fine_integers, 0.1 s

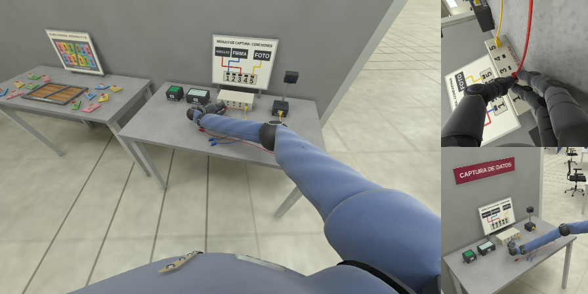R 1060 26 59, 67 -67 -31, 8 48 -88, 0, tips 0 -10 176, 15 14 178, -15 3 176. Base. Camera 136 3 740, 64 3 -77, 5 -100 0
106010,2600,5901,-3985,20759,-12783,0,0,-1036,17581,1517,1371,17790,-1517,294,17602,0,0,0

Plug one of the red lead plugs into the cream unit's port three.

106166,2499,5806,-3922,20867,-13080,0,0,-429,17306,1517,438,17436,-1517,36,17494,-1,5,6
